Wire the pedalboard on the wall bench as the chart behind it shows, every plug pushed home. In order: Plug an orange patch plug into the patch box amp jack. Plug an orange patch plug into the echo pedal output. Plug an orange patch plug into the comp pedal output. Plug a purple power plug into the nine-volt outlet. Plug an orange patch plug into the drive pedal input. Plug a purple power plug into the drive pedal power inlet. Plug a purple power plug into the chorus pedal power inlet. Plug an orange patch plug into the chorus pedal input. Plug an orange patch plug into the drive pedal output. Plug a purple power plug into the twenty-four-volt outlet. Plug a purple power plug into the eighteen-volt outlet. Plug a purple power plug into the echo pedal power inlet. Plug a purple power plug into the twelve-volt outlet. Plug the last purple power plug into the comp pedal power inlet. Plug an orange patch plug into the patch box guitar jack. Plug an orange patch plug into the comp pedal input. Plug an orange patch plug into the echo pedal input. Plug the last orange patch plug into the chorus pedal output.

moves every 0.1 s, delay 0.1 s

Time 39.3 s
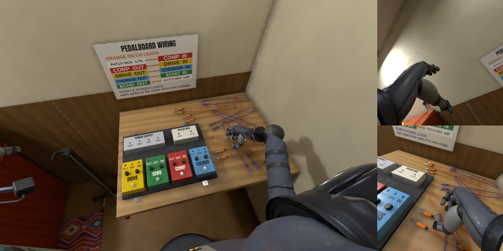C551 R549678359457589487471500596014t517527607i517567608m507543574r490540566l479539559e567636265 L387583306465550579520587454096t515512623i521394624m504394625r487393622l472396602e397618186 E477551

hold
hold
hold
R494506498500492500500
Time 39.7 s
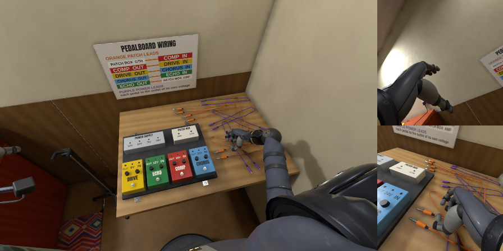C551 R549680359457589487471500596014t517527607i517567608m507543574r490540566l479539559e566637265 L387583306465550579520587454096t515512623i521394624m504394625r487393622l472396602e397618186 E477551

R488513497500485501500
R485515497499482501500
R486515497499483500500
R488517497500490500500
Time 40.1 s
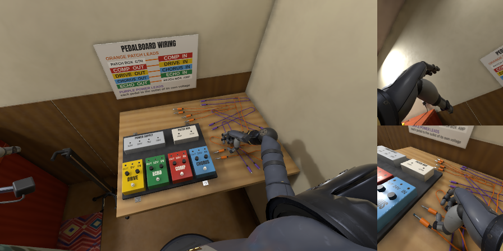C551 R544685358460589479454500589014t517527607i517567608m507543574r490540566l479539559e568635270 L387583306465550579520587454096t515512623i521394624m504394625r487393622l472396602e397618186 E477551

R491518497
R494514497
R496509498
R498507499
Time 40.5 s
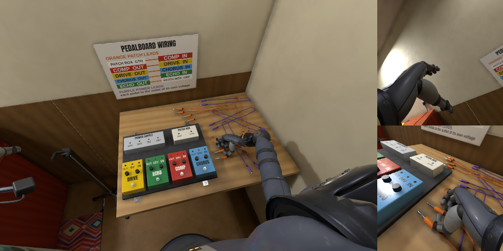C551 R541692357462589475446500584014t517526607i517567608m507543574r490540566l479539559e567635273 L387583306465550579520587454096t515512623i521394624m504394625r487393622l472396602e397618186 E477551

R499506500
R500504500
hold
Rt499500500
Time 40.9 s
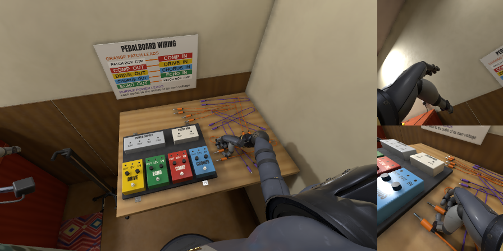C551 R540693357462589475446500584014t518527606i518567607m507543574r490540566l479539559e566635274 L387583306465550579520587455096t515512623i521394624m504394625r487393622l472396602e397618187 E477551

hold
Rt499504501i500496501
Rt499505501
Ri500496500
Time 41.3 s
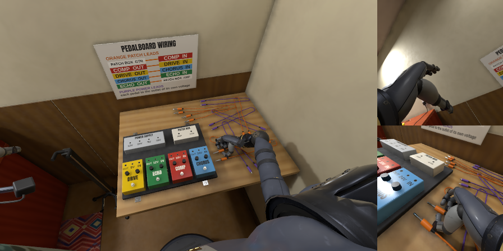C551 R540693357462589476446500584013t518527606i518566607m507543574r490540566l479539559e567635274 L387583306465550579520587455096t515512623i521394624m504394625r487393622l472396602e397618187 E477551

Ri500495500
Ri500495500
Rt499502500i501495500
Rt499503500i501495500
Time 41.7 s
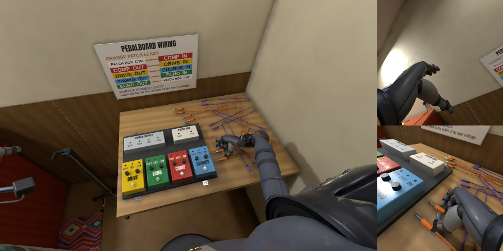C551 R540693357462589476446500584007t519531606i518561608m507543574r490540566l479539559e566635274 L387583306465550579520587455096t515512623i521394624m504394625r487393622l472396602e397618187 E477551

Rt499504500i501495500
Rt499501499i500499499
Rt499505498i500496498m500500497r500500497l500500498
Rt499506498i500495498l501500497
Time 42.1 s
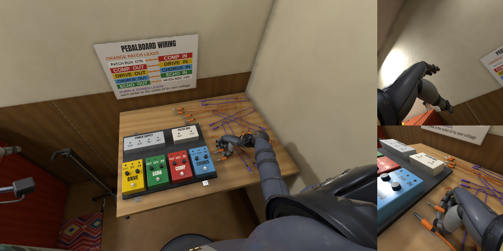C551 R540693357462589476446500584004t519532607i519558608m507543574r490540566l479539559e567635274 L387583306465550579520587455096t515512623i521394624m504394625r487393622l472396602e397618187 E477551

Rm500500497r500500497
Rm500500497r500500497l501501497
Ri501495498m500500497r500500497
hold
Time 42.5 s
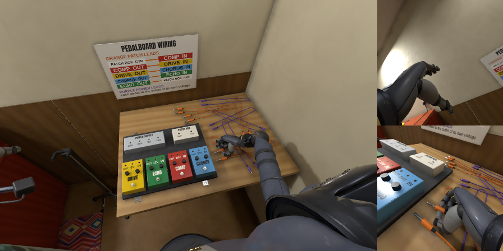C551 R540693357462589476446500584003t519533606i518557607m507543571r490540563l479539556e566635273 L387583306465550579520587455096t515512623i521394624m504394625r487393622l472396602e397618187 E477551

Rm500500497r500500497l500500498
hold
Rm500500497r500501497l500500498
R500503499500499500500t500507497i501492497m500500497l500501499
R500501499t501514493i503486493m500501498
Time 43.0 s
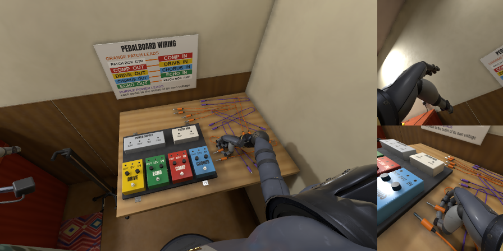C551 R540693357462589476446500584002t519533606i519557607m507543566r490541558l479540553e567635273 L387583306465550579520587455096t515512623i521394624m504394625r487393622l472396602e397618187 E477551

R501496499499499500500t501520488i504481487r499502499l500501499
R502486499t502520488i504481487m500501499
R503475501t502518490i504483489r500501499l500501499
R505469501t502513494i503487492m500501498r500501498l500501499
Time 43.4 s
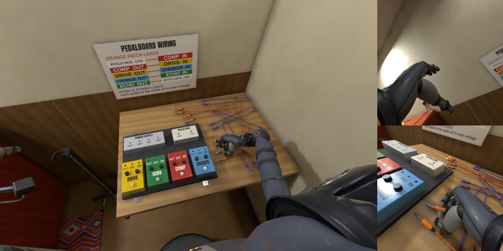C551 R540690356462589475445500584001t517535605i519557608m507544564r490542557l478541552e567635272 L387583306465550579520587454096t515512623i521394624m504394625r487393622l472396602e397618186 E477551

R505472501t502509497i502490495l500501499e504499500
R503485501t501510496i502489494
Rt502512495i503487493
Rt501509496i502490494
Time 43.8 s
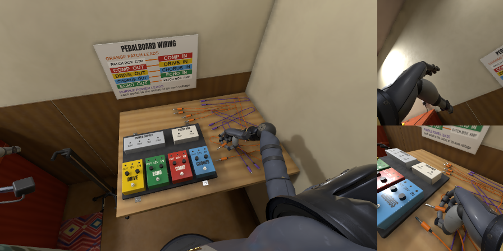C551 R542680357462589475445500584002t517534606i519557608m507545562r490543555l478542551e569635272 L387583306465550579520587454096t515512623i521394624m504394625r487393622l472396602e397618186 E477551

R500499500
hold
R500496500
R500487500
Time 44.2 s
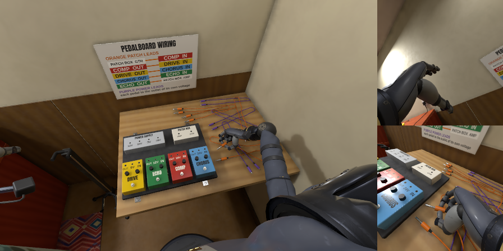C551 R542679357462589475445500584002t517534606i519557609m507545562r490543555l478542551e569635272 L387583306465550579520587454096t515512623i521394624m504394625r487393622l472396602e397618186 E477551

R500475500
R500464500
R500457500t502510495
R501454500t502512494i502487492
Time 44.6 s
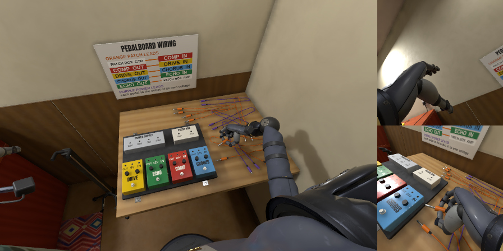C551 R542669357462589475445500584002t517534606i519557609m507545562r490543555l478542551e571634272 L387583306465550579520587454096t515512623i521394624m504394625r487393622l472396602e397618186 E477551

R500457500t502514493i502485491e504497508
R500466500t503516491i503484489e502497508
R500477500t503518490i504482488e502497507
R500489500i503482487
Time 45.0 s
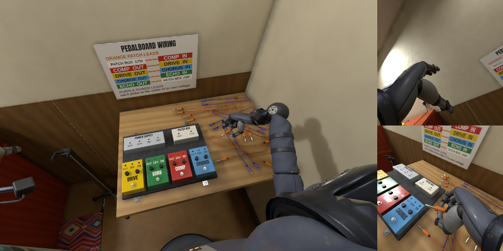C551 R542650357462589475446500584002t517535606i519557608m507545562r490543555l478542551e573633275 L387583306465550579520587454096t515512623i521394624m504394625r487393622l472396602e397618186 E477551

Rt503514493i503485491
Rt502510496i502490494m500500499
Rt502509496
hold
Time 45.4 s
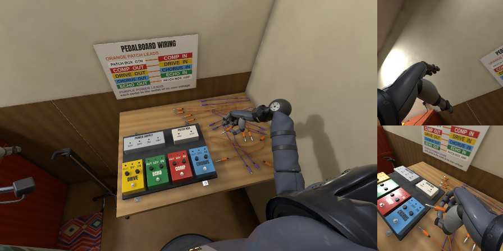C551 R542649357462589475445500584002t517534606i518557608m507545562r490543555l478542551e573633276 L387583306465550579520587454096t515512623i521394624m504394625r487393622l472396602e397618186 E477551

Rm500500501
hold
B500500505
B500500519
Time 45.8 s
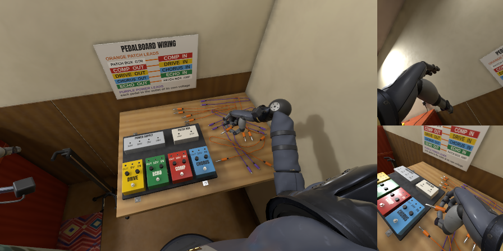C551 R542649357462589475445500584002t517534606i518557608m507545562r490543555l478542551e573633276 L387583306465550579520587454096t515512623i521394624m504394625r487393622l472396602e397618186 E477551

L499500499 B500500537
R498499499 B500500549
R497499499 L498500498 B500500551
B500500543
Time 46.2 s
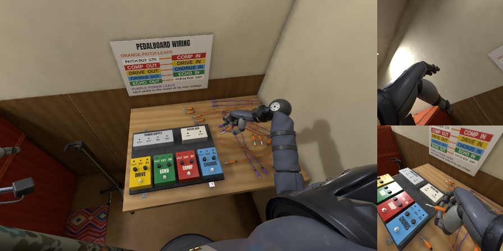C551 R542649357461589475445500584002t517534606i518557608m507545563r490543555l478542551e573633276 L387583306465550579520587454096t515512623i521394624m504394625r487393622l472396602e396618186 E477551

B500500527
hold
R503501500 L503500502
R503500500 L502500502
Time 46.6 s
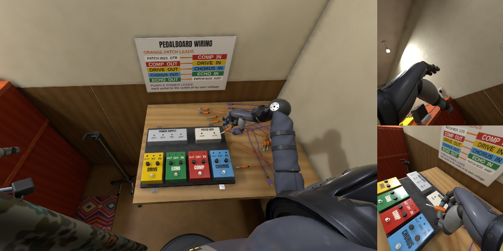C551 R542649357462589475445500584002t517534606i518557608m507545563r490543555l478542551e574633276 L387583306465550579520587454096t515512623i521394624m504394625r487393622l472396602e397618186 E477551

hold
hold
R499500500
hold
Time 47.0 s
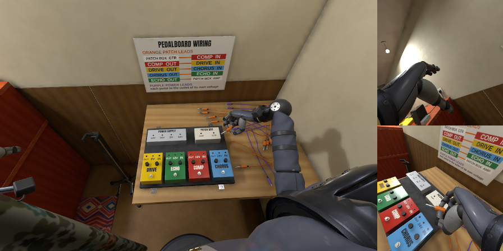C551 R542649357462589475445500584002t517534606i518557608m507545563r490543555l478542551e574633276 L387583306465550579520587454096t515512623i521394624m504394625r487393622l472396602e397618186 E477551

hold
hold
hold
hold
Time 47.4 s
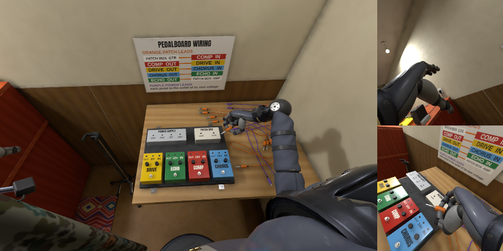C551 R542649357462589475445500584002t517534606i518557608m507545563r490543555l478542551e573633276 L387583306465550579520587454096t515512623i521394624m504394625r487393622l472396602e397618186 E477551

hold
hold
R513500497502498498500
R528500493504495495500
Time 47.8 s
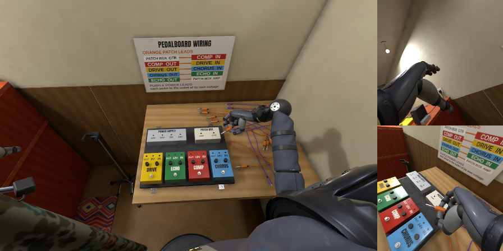C551 R542649357462589475445500584002t517534606i518557608m507545563r490543555l478542551e574633276 L387583306465550579520587454096t515512623i521394624m504394625r487393622l472396602e397618186 E477551

R541499489506493493500
R548499488507491492500
R551499487508490492500
R552499487508491492500
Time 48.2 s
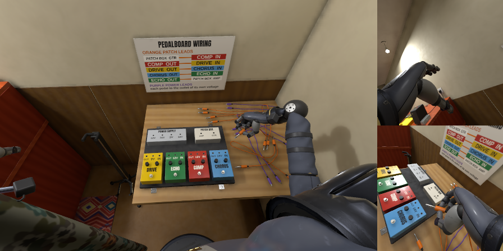C551 R558649353473594479437499578002t517534606i518557608m507545563r490543555l478542551e583630272 L387583306465550579520587454096t515512623i521394624m504394625r487393622l472396602e397618186 E477551

R551496488508491491500e523489489
R550491488508490491500
R548483489509490491500t502510495i502489493
R545475491509490492500t502509496i502490494
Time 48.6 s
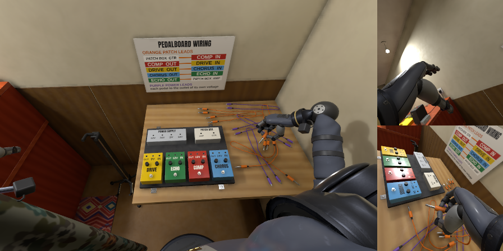C551 R584646348489599490425498566002t517534606i518557608m507545563r490543555l478542551e597623266 L387583306465550579520587454096t515512623i521394624m504394625r487393622l472396602e397618186 E477551

R540467494509490493500
R537462495510490493500t502511495i503488493e526478498
R533459497510490493500i502489493e528474497
R529458498510490493500t501510496i501490494e528472497
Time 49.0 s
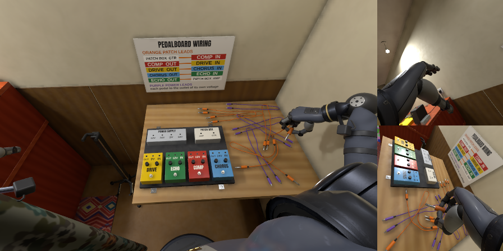C551 R602631346501600505416498554002t517534606i520557609m507545563r490543555l478542551e608614264 L387583306465550579520587454096t515512623i521394624m504394625r487393622l472396602e397618186 E477551

R517459501511489493500e523475498
R501462505512488493500t501509496i502490494e513483502
R481470510513489494500e503494506
R464480514513489495500
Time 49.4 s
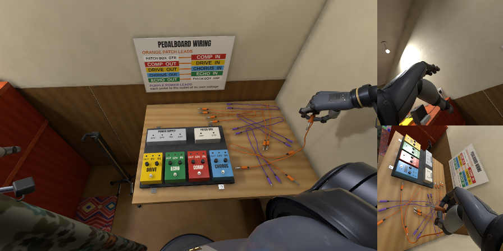C551 R608616348508597521408499540002t517534606i518557608m507545563r490543555l478542551e614607265 L387583306465550579520587455096t515512623i521394624m504394625r487393622l472396602e397618186 E477551

R454490516512490496500t502510495i503489493
R450498516512490497500t502513494i503487492
R450506516512490499500t502515492i502485490
R450512516512490499500t503516491i500484489
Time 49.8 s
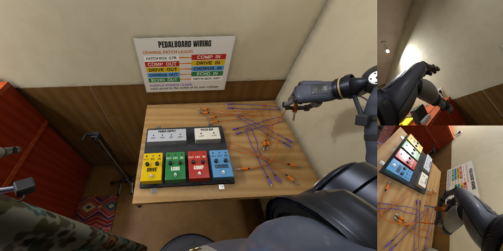C551 R590610354509591540403499525002t517534606i522557608m507545563r490543555l478542551e612608268 L387583306465550579520587454096t515512623i521394624m504394625r487393622l472396602e397618186 E477551

R451516515512491499500t504518490i504482488
R452518515512491500500t504520489i504481487
R452520515512490500500
R452521516512490500500
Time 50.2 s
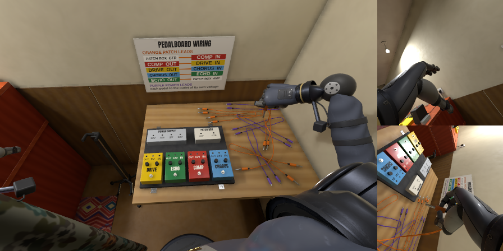C551 R568616362504583556401497510001t517535605i518557608m507545563r490543555l478542551e607614269 L387583306465550579520587454096t515512623i521394624m504394625r487393622l472396602e397618186 E477551

R452522515512491500500
R453524514512491501500
R455526513512491501500
R456529513512490501500
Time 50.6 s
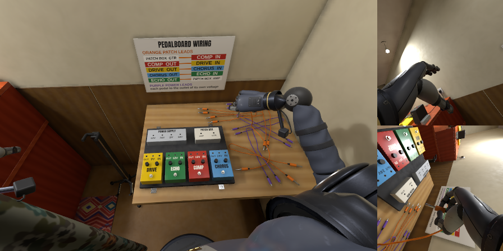C551 R544626369493570571400497493001t517535605i519557608m507545563r490543555l478542551e596622272 L387583306465550579520587454096t515512623i521394624m504394625r487393622l472396602e397618186 E477551

R457532512512490502500e472518500
R459534511512491503500
R461538510512490503500
R466539508512491503500
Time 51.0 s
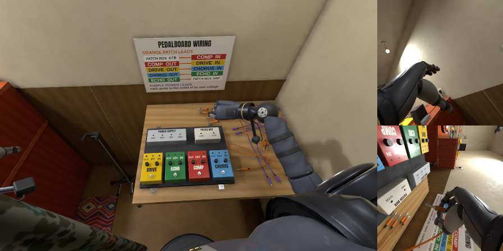C551 R528637374482558580402497480001t517535605i519557608m507545563r490543555l478542551e587628272 L387583306465550579520587454096t515512623i521394624m504394625r487393622l472396602e397618186 E477551

R480525504508495502500
R494510500
R500501499500499500500
Rt502516492i503484490
